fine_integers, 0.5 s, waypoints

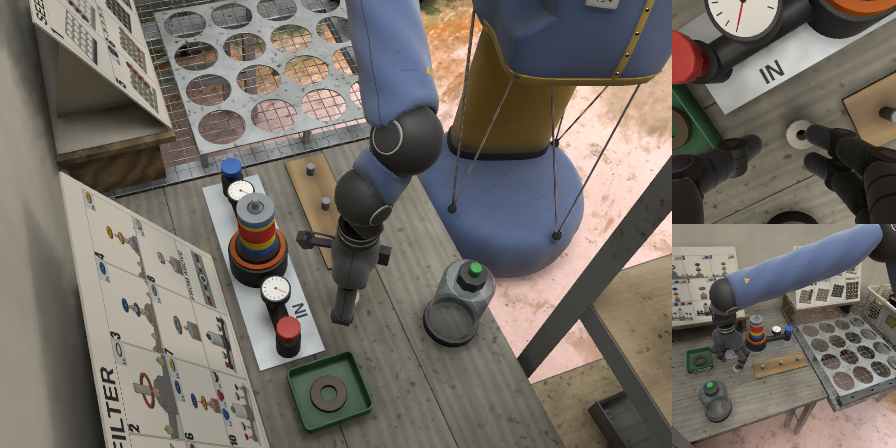R 763 -622 61, 0 1 -100, -96 28 0, 42, tips 0 -33 176, 15 31 178, -15 32 178. Base. Camera 1248 -737 981, -56 9 -82, 7 100 7
76267,-62196,6054,-18830,25078,38,4231,0,-3335,17614,1517,3114,17827,-1517,3178,17790,0,0,0

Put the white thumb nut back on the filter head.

74091,-61652,5370,-21270,23037,22,4270,0,-3393,17694,1517,3150,17836,-1517,3162,17816,7,1,-1
